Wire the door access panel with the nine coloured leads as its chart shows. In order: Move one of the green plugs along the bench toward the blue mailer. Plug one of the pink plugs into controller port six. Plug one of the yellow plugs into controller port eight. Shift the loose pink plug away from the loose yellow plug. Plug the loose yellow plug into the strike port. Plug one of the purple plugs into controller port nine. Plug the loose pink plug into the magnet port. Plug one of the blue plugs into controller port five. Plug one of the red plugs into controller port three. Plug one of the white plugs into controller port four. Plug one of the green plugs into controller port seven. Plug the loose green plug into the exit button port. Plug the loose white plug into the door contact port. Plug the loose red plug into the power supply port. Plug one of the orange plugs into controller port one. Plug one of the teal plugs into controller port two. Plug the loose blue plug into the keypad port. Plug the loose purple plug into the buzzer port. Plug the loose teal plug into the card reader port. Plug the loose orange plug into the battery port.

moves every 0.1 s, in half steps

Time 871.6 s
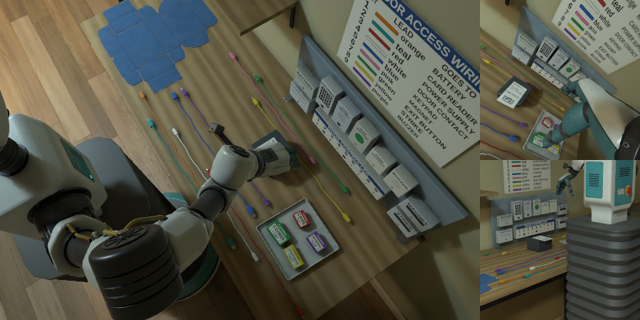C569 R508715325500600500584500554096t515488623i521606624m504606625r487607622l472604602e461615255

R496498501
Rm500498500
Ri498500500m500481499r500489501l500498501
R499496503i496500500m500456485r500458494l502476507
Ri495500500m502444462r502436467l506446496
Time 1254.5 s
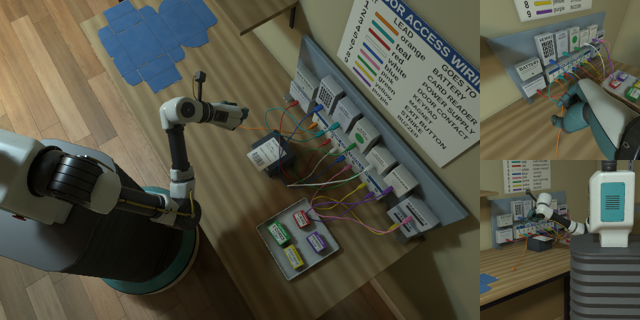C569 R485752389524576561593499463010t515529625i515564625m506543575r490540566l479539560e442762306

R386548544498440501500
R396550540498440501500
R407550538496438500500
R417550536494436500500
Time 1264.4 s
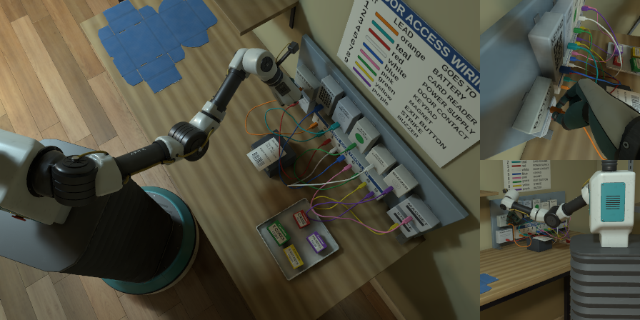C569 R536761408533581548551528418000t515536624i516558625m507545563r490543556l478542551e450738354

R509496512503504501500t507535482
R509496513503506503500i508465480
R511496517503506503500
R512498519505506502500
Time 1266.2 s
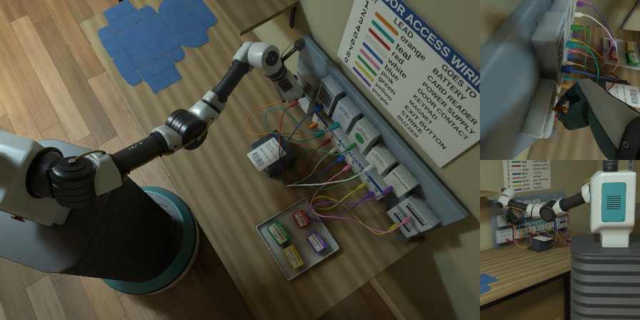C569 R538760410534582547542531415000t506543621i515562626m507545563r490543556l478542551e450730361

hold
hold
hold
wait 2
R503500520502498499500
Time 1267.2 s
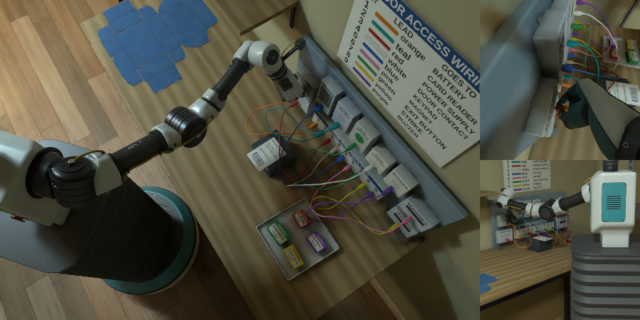C569 R538760411533582547541532415000t505546620i515565626m507545563r490543556l478542551e450728362

R503502525
hold
R504502522
hold
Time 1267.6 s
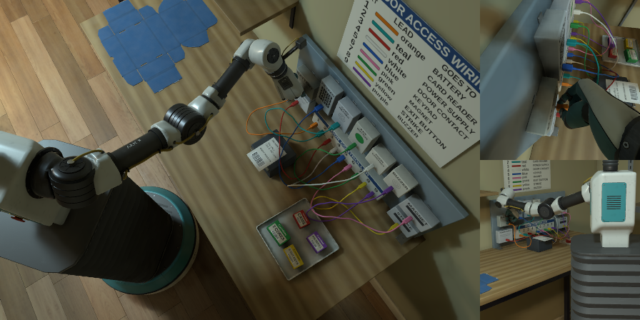C569 R538760412534582547540533414000t505549618i515568627m507545563r490543556l478542551e450727363

R503502520504496500500
hold
Rt515526484i511449472
hold
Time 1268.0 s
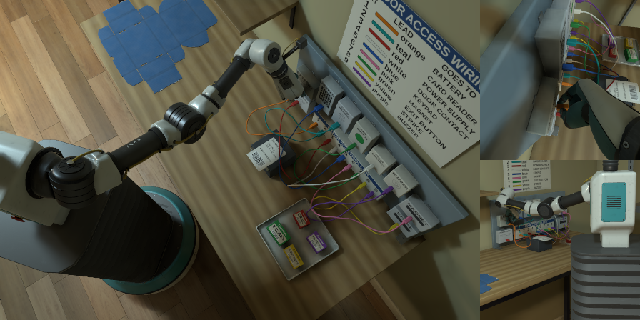C569 R538760412533582547539533414000t505550618i514568627m507545563r490543556l478542551e450726363

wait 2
R499500515
R497500510t514523488i510452476
R493500505t513520490i509454479
R491498499t513518491i509456480
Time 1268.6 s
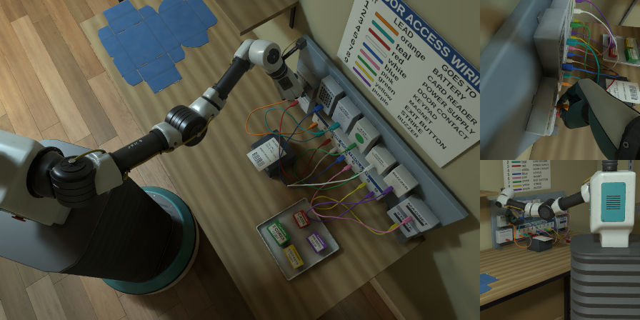C569 R538760412533582547540534415000t506549619i515568627m507545563r490543556l478542551e450729362

R490498497t512518491i508458482
R487496494502498499500t511518491i507460483
R486494491t510519491i507463484
R485494489i506465485
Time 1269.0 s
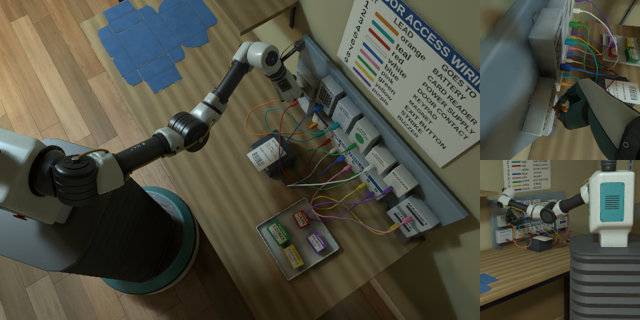C569 R537760411533581548540534415000t509543622i516564627m507545563r490543556l478542551e450733358

R486492492498492494500t507522489i505468486
R487492499495484491500
R490494502491480488500t509516494i503478492
R493494503491482488500t512506499i500488496m500500499
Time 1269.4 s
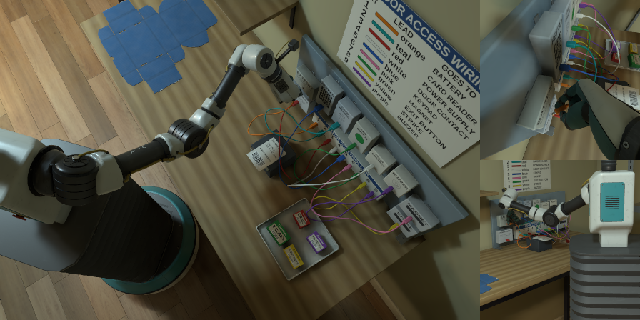C569 R535760410533581548549529418000t501545619i519557626m507545563r490543556l478542551e449737355

R494494502495488493500t515506500
Rt516509498
Ri500489496
hold
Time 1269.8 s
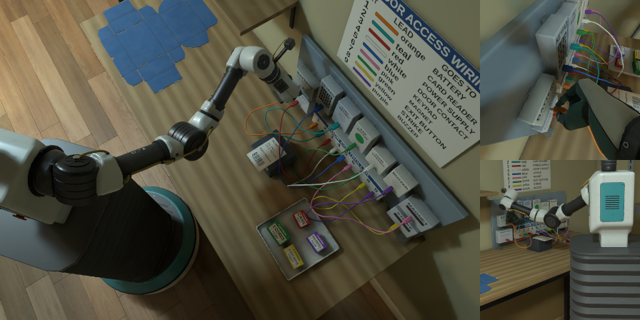C569 R535759411533581548554526420000t509540623i517561627m507545562r490543556l478542551e449739354

Rt507514495m500500501
hold
hold
R497496499
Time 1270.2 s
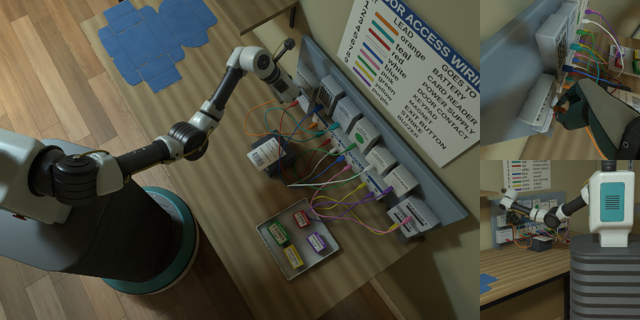C569 R534759410533581548554526420000t510540623i516562627m507545563r490543556l478542551e449739354

Rt504514495
hold
hold
hold
